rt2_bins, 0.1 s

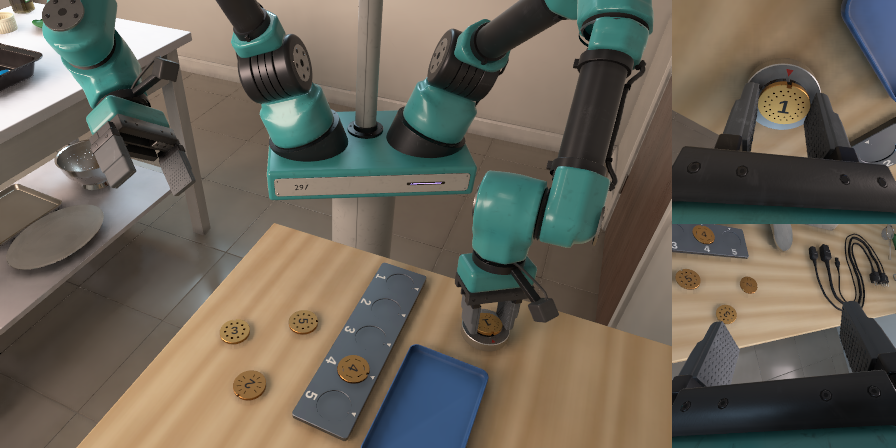R 563 -346 249, 77 41 -49, 64 -49 60, 94. L 640 110 35, 14 1 -99, 10 -100 1, 44. Camera 1143 -145 637, -77 5 -63, 6 100 0

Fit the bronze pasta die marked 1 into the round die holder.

0 128 128 128 128 128 128 0 128 128 127 128 128 128 164
